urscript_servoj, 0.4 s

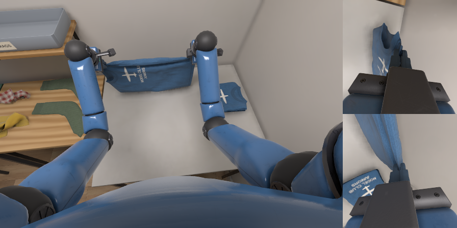R joints -4 32 99 -2 -95 -88, 699 -183 1031, 59 0 -81, 81 1 59, 4. L joints 5 32 99 3 -95 87, 697 258 1032, 59 0 -81, 81 1 59, 7. Torso joints 655. Base. Camera 96 -7 1563, 48 -5 -87, -11 -99 0
servoj([-0.0666, 0.5610, 1.7253, -0.0383, -1.6607, -1.5311]) # right
rq_move(244) # right
servoj([0.0877, 0.5611, 1.7314, 0.0524, -1.6662, 1.5113]) # left
rq_move(236) # left
set_torso([0.655])
set_base([0.000, 0.000, 0.0000])

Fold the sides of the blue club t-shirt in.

servoj([-0.0663, 0.4608, 1.8076, -0.0340, -1.6142, -1.5272]) # right
rq_move(250) # right
servoj([0.0914, 0.4650, 1.8115, 0.0525, -1.6275, 1.5034]) # left
rq_move(234) # left
set_base([0.000, 0.000, 0.0002])
